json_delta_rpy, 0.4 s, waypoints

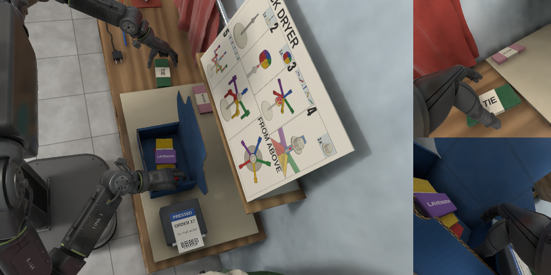R 432 -140 77, 42 -7 -91, 90 14 40, 71, tips 10 -3 104, 20 81 105, 5 81 106, -8 34 55, -18 33 50. L 477 317 57, 4 -35 -94, -100 1 -4, 81, tips 12 10 103, 20 -89 104, 5 -89 105, -8 -34 55, -18 -32 50. Base. Camera 306 -408 1056, 25 37 -90, 96 -20 18

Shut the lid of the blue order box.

{"right": {"position": {"x": -1.0, "y": 9.7, "z": 53.9}, "grip": 0.87, "thumb": {"thumb_x": 3.0, "thumb_y": 1.0, "thumb_z": 0.0}, "index": {"index_x": -0.2, "index_y": 0.5, "index_z": 0.3}, "middle": {"middle_x": 0.0, "middle_y": 0.0, "middle_z": -1.0}, "ring": {"ring_x": 0.0, "ring_y": 0.1, "ring_z": 0.1}, "little": {"little_x": 0.1, "little_y": 0.1, "little_z": -0.3}}, "left": {"position": {"x": 1.8, "y": -0.6, "z": -20.9}, "rotation": {"roll": 0.2, "pitch": -0.4, "yaw": 0.1}, "thumb": {"thumb_x": 0.0, "thumb_y": 0.1, "thumb_z": 0.0}, "middle": {"middle_x": -0.1, "middle_y": 0.2, "middle_z": -0.1}, "ring": {"ring_x": 0.0, "ring_y": 0.0, "ring_z": -0.4}, "little": {"little_x": -0.2, "little_y": -0.5, "little_z": -0.4}}}
